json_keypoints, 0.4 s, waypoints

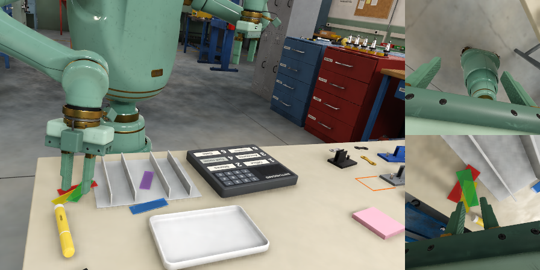R 372 -504 28, 8 -18 -98, 91 42 -1, 28. L 379 172 226, 0 0 -100, 0 -100 0, 110. Camera 815 -852 381, -44 82 -38, 85 52 14
{"right": {"points": [362.2, -482.1, 145.8, 350.2, -514.1, 28.4, 393.4, -494.0, 28.1]}, "left": {"points": [379.0, 171.9, 346.2, 378.9, 107.0, 226.2, 378.8, 237.0, 226.2]}}

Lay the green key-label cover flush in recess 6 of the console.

{"right": {"points": [363.3, -484.3, 134.8, 351.4, -516.6, 17.4, 394.6, -496.5, 17.2]}, "left": {"points": [379.0, 171.9, 346.2, 379.0, 107.0, 226.1, 378.9, 237.0, 226.2]}}
